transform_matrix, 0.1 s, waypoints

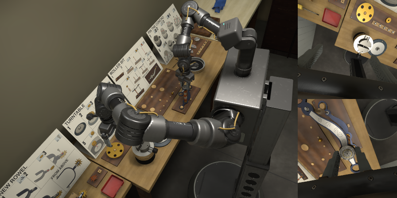R 374 -249 1024, 0 0 -100, -92 39 -1, 36. L 549 315 1230, 0 0 -100, 0 -100 0, 110. Base. Camera 34 868 2261, 32 -58 -75, -93 -36 -12
right matrix: -0.389 -0.921 0.004 0.374 -0.921 0.389 -0.004 -0.249 0.002 -0.005 -1.000 1.024; gripper: 0.036
left matrix: 1.000 0.000 -0.001 0.549 0.000 -1.000 0.000 0.315 -0.001 0.000 -1.000 1.230; gripper: 0.110
base: 0.000 0.000 0.000

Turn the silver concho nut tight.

right matrix: -0.655 -0.756 0.002 0.374 -0.756 0.655 -0.004 -0.250 0.002 -0.004 -1.000 1.023; gripper: 0.000
